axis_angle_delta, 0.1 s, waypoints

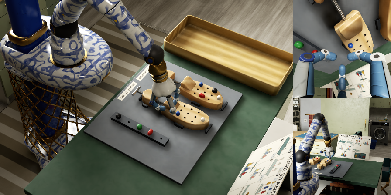R 584 -31 97, 32 0 -95, 87 39 30, 30, tips 0 -23 132, 20 12 132, -20 12 132. Base. Camera 1097 -1032 1357, -36 58 -73, 84 54 1

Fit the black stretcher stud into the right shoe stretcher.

position: -8.8 -4.4 -0.5; rotation: 0.09 0.47 -0.88 7.7; gripper: 3.0; thumb: 0.0 0.0 0.0; index: 0.0 0.0 0.0; middle: 0.0 0.0 0.0
base: 0.0 0.0 0.0
